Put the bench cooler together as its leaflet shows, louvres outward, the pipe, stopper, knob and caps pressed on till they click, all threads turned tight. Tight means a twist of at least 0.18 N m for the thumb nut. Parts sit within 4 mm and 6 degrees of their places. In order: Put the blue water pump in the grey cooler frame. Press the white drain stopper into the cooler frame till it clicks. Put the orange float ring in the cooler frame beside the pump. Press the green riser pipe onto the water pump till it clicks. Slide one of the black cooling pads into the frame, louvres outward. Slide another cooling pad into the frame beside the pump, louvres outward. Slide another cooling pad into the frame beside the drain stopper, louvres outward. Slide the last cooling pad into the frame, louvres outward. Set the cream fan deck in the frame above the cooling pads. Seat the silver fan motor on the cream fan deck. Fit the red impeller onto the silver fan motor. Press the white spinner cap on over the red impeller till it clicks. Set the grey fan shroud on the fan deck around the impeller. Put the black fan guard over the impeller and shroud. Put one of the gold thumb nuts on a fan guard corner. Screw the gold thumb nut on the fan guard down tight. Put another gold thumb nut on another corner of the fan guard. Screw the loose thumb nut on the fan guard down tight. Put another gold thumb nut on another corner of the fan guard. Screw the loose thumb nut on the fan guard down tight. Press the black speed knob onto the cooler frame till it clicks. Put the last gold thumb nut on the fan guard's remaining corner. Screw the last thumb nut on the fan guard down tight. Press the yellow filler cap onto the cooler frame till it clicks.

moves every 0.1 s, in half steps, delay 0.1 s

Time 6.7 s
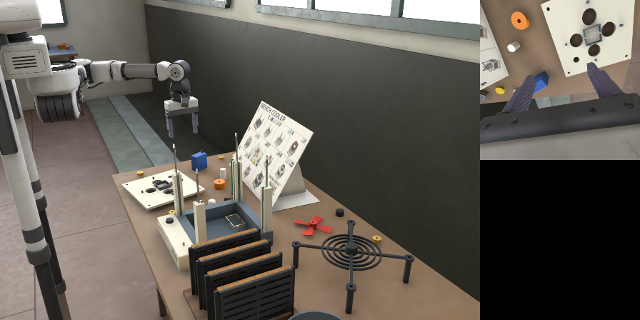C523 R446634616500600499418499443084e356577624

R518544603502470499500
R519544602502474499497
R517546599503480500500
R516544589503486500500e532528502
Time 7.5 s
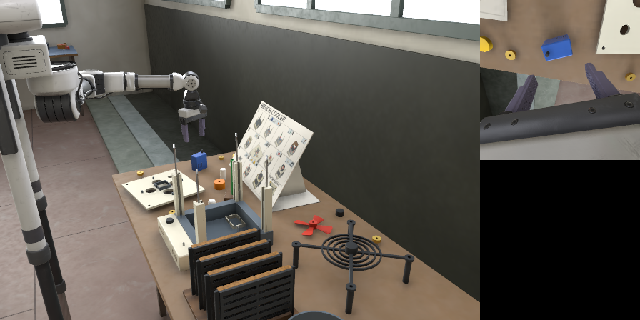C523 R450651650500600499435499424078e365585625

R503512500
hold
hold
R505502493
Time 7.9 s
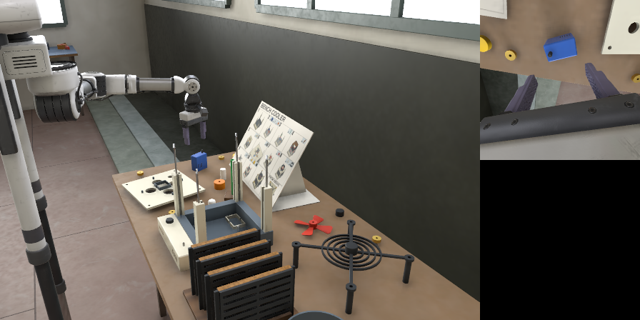C523 R451653651500600500435500424078e365586625

R507506487
R509514483
R510524484
R509536488498500501500
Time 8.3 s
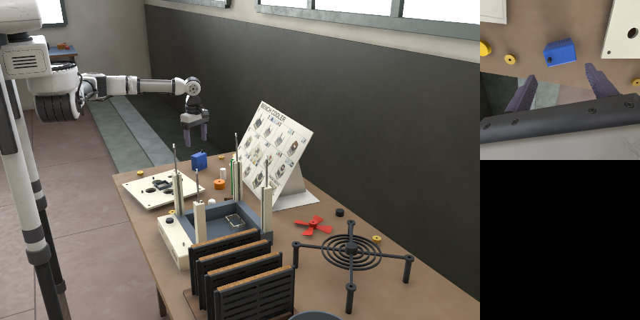C523 R453656648500600500435500424078e366587625

R502546493
R499552498
R500552500
R500542500
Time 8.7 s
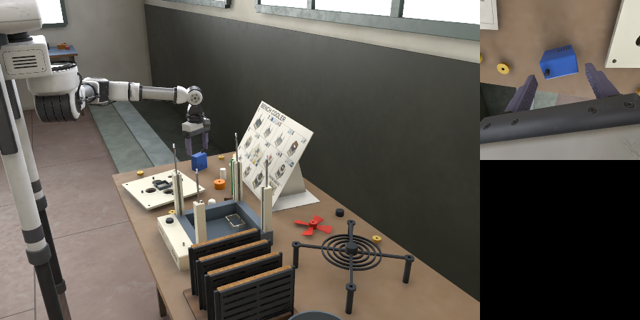C523 R453666647500600499435499424078e367592624

R500530500500500500470
R500514500
hold
R500500500
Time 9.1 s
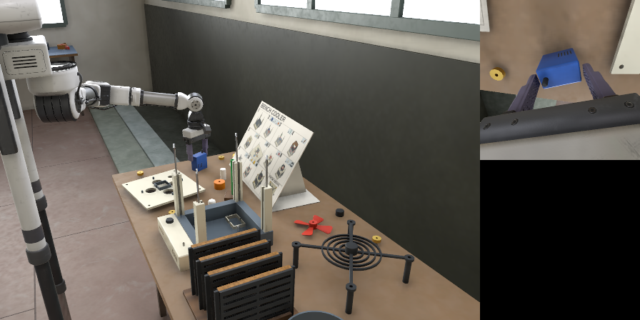C523 R453670647500600499435499424060e368594624

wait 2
R500498500
R500490500
R499480496
R496472482
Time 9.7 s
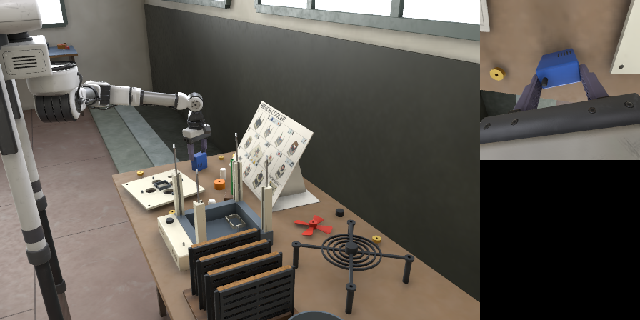C523 R453669647500600499435499424059e368593624

R493468465
R486464440
R480462416
R479466399e465492497
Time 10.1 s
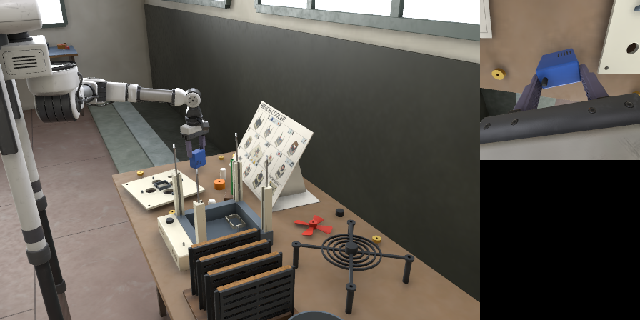C523 R451662638500600499435499424059e362590624

R481470392e472498497
R487474390498494501500
R495476387500486500500
R504480385500478500500
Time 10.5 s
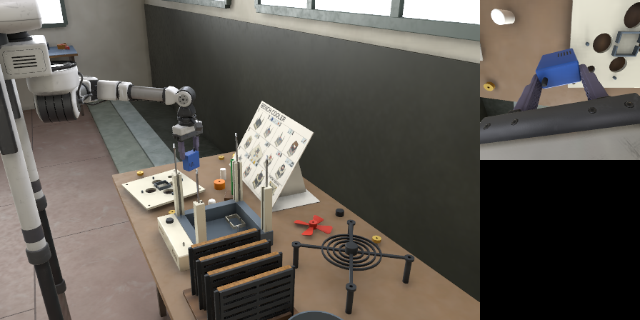C523 R448656616500600500437500422059e358589624

R509484386497472500500
R516486388497466500500
R521488387500460500500e558514503
R525488386500458500500e571520500
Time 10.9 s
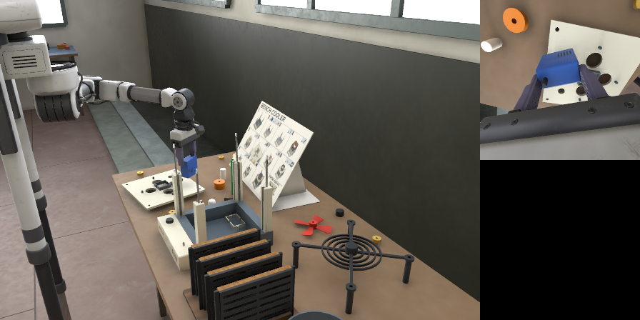C523 R450652593500600500455499411059e367590624

R528490387500456500500e577524498
R530492390500454500500
R530492390500452500500
R536492390499452498500
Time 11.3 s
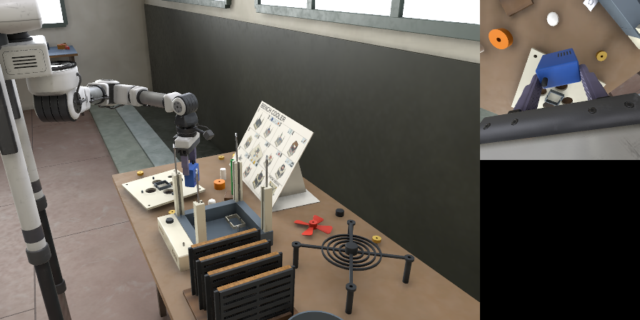C523 R455651570499600500485500401059e385594623

R537494392499454498500
R544496394499456498500
R549498398500458500500
R557500407500462500500e604516448
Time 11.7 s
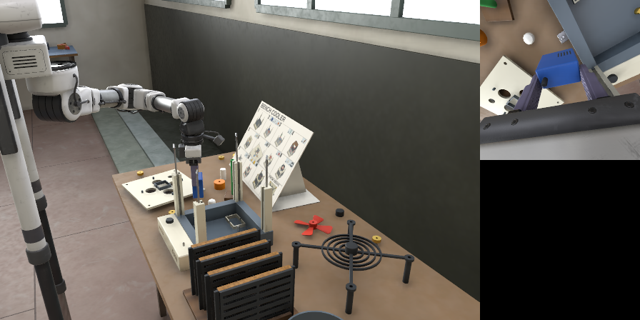C523 R463650548499600500518500402059e408597615

R561504422499468498500e589520445
R564508449499476498500
R565512476499482498500
R573520499502488499500
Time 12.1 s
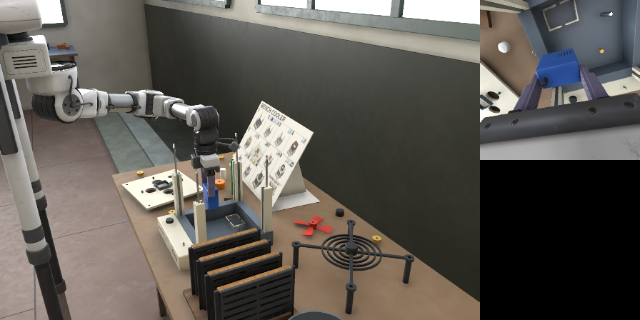C523 R476651535499600499538500407059e423600606

R578530512502492499500
R565536515
R543540512499498498500
R521536507
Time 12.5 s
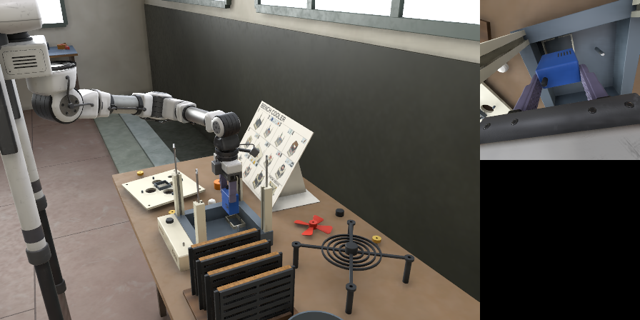C523 R490657536499600500542500409059e428601601

R508528504
R501516502
hold
hold
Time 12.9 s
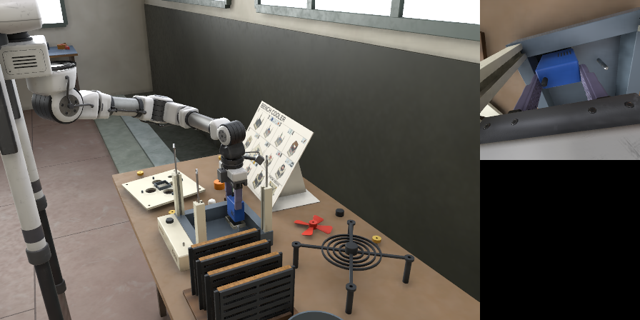C523 R491663537499600499543500410059e428603601

hold
R496502501506500495500
R493506501513500490500
R493510498513500490500
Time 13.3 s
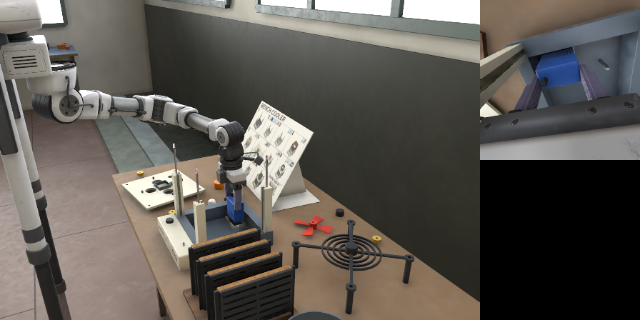C523 R491663537503600503543502410059e428602601

R496512498509500495500
R498508494
R498504494500500500500
R499502496494500502500
